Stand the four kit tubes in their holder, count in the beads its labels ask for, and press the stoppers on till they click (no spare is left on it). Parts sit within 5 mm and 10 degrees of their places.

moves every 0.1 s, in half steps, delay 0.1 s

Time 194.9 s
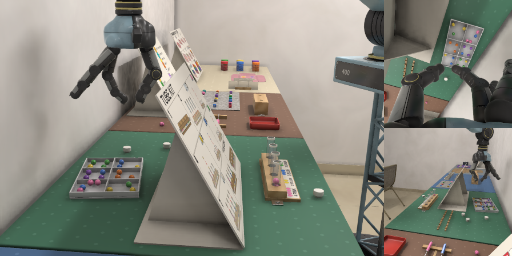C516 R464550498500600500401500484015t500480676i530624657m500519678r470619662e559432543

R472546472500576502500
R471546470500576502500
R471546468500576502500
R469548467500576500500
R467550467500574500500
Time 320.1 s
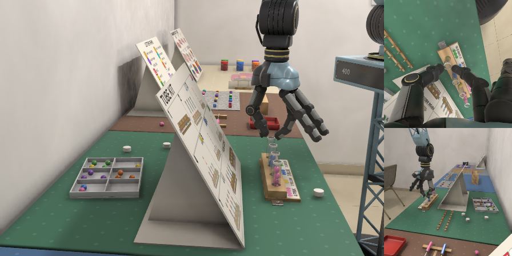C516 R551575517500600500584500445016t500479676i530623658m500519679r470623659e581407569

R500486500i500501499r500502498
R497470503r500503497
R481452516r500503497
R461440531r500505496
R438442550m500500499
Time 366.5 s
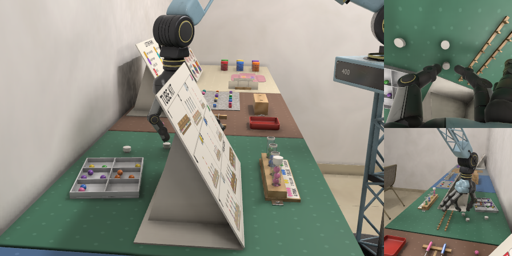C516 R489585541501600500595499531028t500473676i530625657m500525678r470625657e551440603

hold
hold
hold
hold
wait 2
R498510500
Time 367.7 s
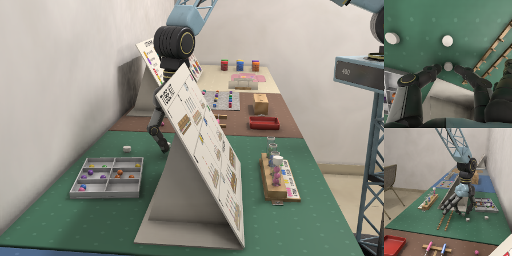C516 R489592538500600500595500531027t500473676i530625657m500524678r470625657e547443599

R500506500t500504501m500494500
Rt500504501m500494500
Rt500501500m500498499
Rt500505497i500497503m500491496r500497503
Rt500510496i500493506m500484493r500493506
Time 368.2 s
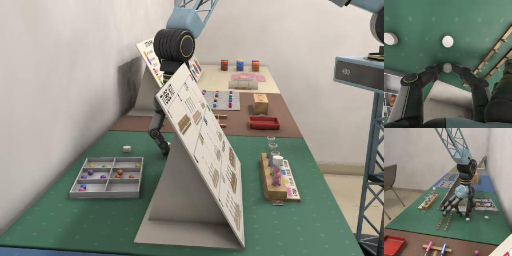C516 R488593538500600500595500531019t500477677i530624657m500519679r470625657e546444598

Rt500513494i500493506m500480491r500493506
Ri500492506m500481492r500492506
Rt500513495i500492506m500480492r500492506
R501498502t500512496i500492506r500492506
R501486504i500492505r500492505
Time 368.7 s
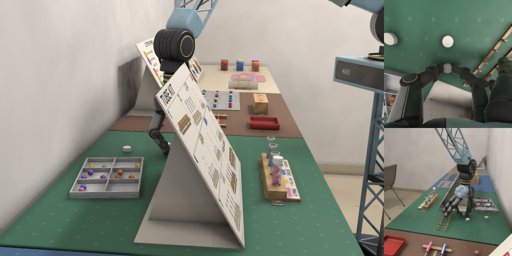C516 R489594538500600500595500531016t500478675i530614666m500518677r470614666e546444598

R503470511i500492505r500492505
R509452537i500492505r500492505
R519438563i500492505r500492505
R539424574i500492504r500493504
R562416563
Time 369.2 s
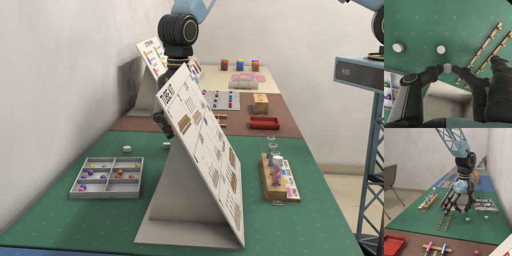C516 R492582547499600500595501531016t500478675i530601674m500517677r470602674e553437604

R584418534500500498500
R598426498i500497501m500481492e579426508
R603440460501500496500
R602454433
R593468412
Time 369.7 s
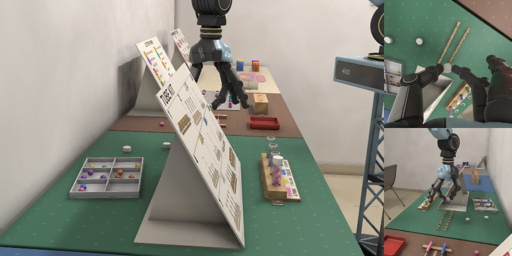C516 R515563548499600500595501530016t500478675i530595676m500517677r470599675e574416609

R587478403
R579486394
R572492386
R566500381
R557506381e472514433
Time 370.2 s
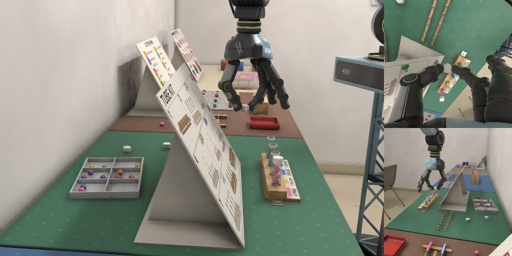C516 R536559521500600501595500530016t500478675i530595676m500517677r470599675e580408593

R549516382e457528435
R539526386499500498500e454534428
R530538400e455538425
R521546417
R510546451
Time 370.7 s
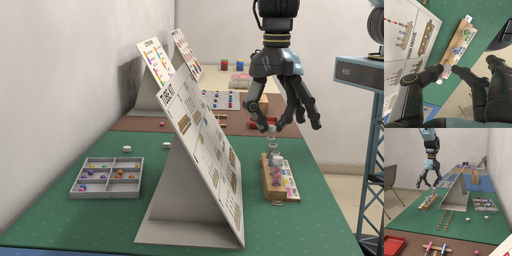C516 R547565492502600501595498530016t500478675i530595676m500517677r470599675e570414573

R504538478
R501520496
R500506500
R500500502500500500500
hold
R500500500
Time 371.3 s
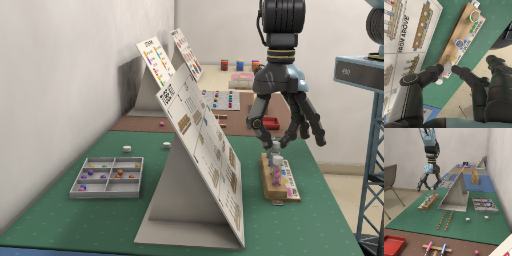C516 R548572487502600501595498530016t500478675i530595676m500517677r470599675e565420565

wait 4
R504504501
R504508501
R502510500
R500508500
R502508500
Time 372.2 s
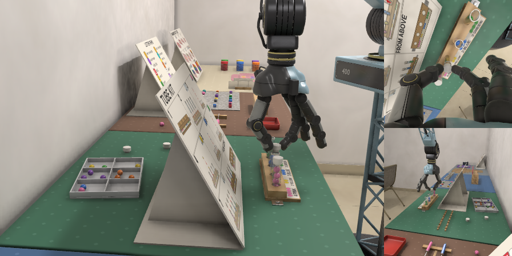C516 R548574487502600501595498530016t500478675i530595676m500517677r470599675e564420565

R502508500
R500508500
R498508500
R500506500
R500506500
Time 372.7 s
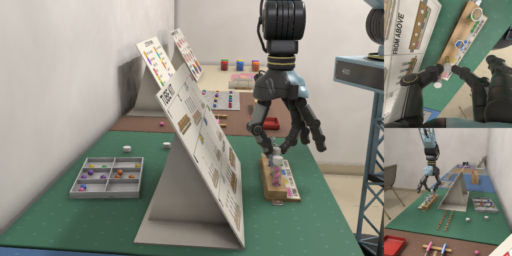C516 R548576487502600501595498530016t500478675i530595676m500517677r470599675e563421564

R500506500
hold
hold
Rt500507498m500489497
R500502502t500501500m500499500
Rt500499500m500501500
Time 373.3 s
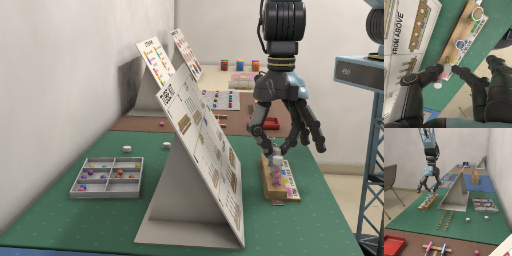C516 R548576487502600501595498530016t500478675i530595676m500518678r470599675e563422563

hold
Rt500499500
R500498500t500499500m500500499
R500484500t500496500m500503500
R499468504m500503500
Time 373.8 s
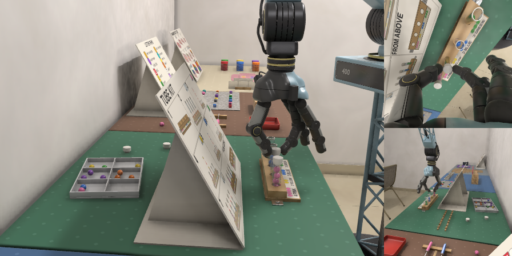C516 R548576487502600501595498530020t500476676i530595676m500520677r470599675e563422564

R494450523500502500500i500502499r500502499
R488440548500508500500t500499500i500515492m500503500r500513492
R476440577500514500500i500517491r500516490
R467446595500518500500i500516490r500516490
R459458605500522500500i500515489r500514489
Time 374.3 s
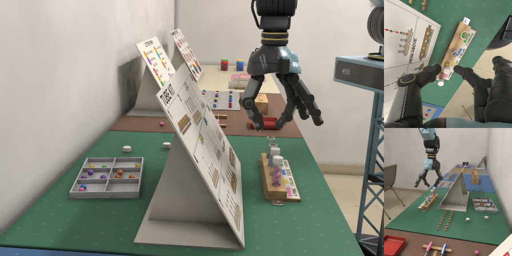C516 R546564497501600501597499525027t500473676i530607670m500524678r470609669e572413574

R452470607500524500500i500513490r500510492
R444484605502526500500r500507494
R435494601502526500500i500505496
R426506595500526500500
R419516589500524500500r500501499
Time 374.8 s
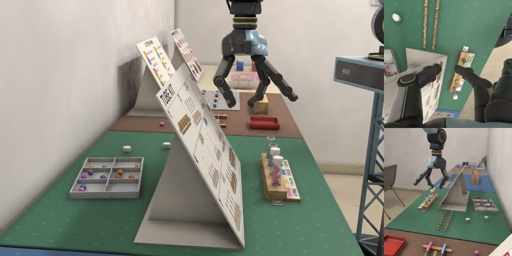C516 R530557527501600500600499501028t500473676i530624658m500524678r470624658e581407591

R412528579502524500500
R408538567501522502500
R405548556501518502500
R403554549501516502500
R403562539
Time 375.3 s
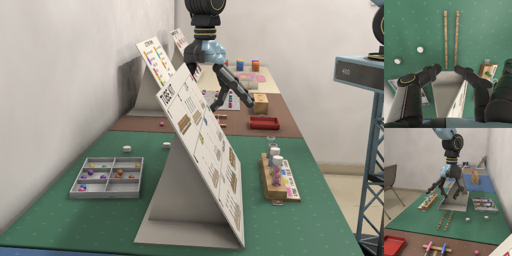C516 R506566546501600500598499482028t500473676i530624657m500524678r470624657e572416601

R406568530e432574516
R416568520
R431564511
R454552503
R473538499
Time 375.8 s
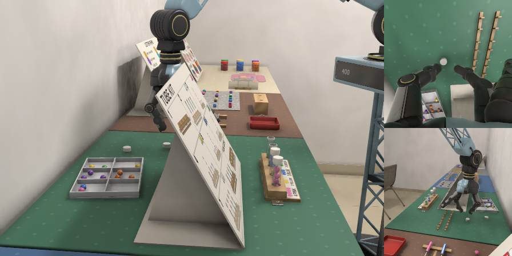C516 R486581553501600500598499479028t500473676i530624657m500524678r470625657e554435605

R490518499
R499506498
hold
hold
hold
